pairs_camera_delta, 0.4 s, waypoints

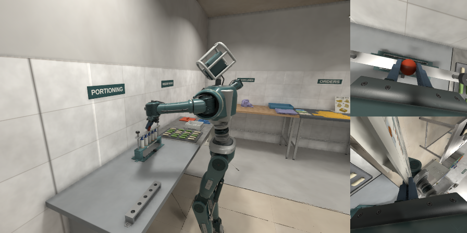R 381 -14 1601, 12 84 -53, 80 -39 -45, 2. L -217 84 1344, -47 79 40, 39 -22 89, 38. Base. Camera 638, 1 -97 -25

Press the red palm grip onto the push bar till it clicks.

R: position x=+0 y=+0 z=+0 rotation rx=-0.1 ry=+0.0 rz=-0.1 grip=-2 | L: position x=+1 y=+2 z=+1 grip=+15
